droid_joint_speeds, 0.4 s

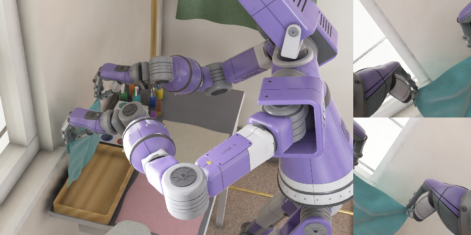R joints 61 9 -47 105 -11 -83 48, 587 10 287, 50 0 -86, 86 0 50, 0, tips 16 34 124, 21 49 125, 4 47 125, -13 47 121. L joints 93 60 -84 116 16 -58 79, 586 211 287, 50 0 -87, -87 0 -50, 0, tips 18 -37 124, 22 -50 126, 4 -45 124, -13 -47 122. Torso joints 495. Base. Camera 63 1243 1281, 17 -76 -63, -97 -25 4

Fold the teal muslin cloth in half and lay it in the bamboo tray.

[0.01, -0.03, 0.01, -0.25, 0.03, 0.16, 0.00, 1.00, 0.000, 0.000, 0.000, 0.000, 0.000, 0.000, 0.000, 0.000, 0.000, 0.000, 0.000, 0.000, -0.05, -0.12, -0.01, -0.24, 0.02, 0.11, -0.05, 1.00, 0.000, 0.000, 0.000, 0.000, 0.000, 0.000, 0.000, 0.000, 0.000, 0.000, 0.000, 0.000, 0.000, 0.000, 0.000, 0.000]
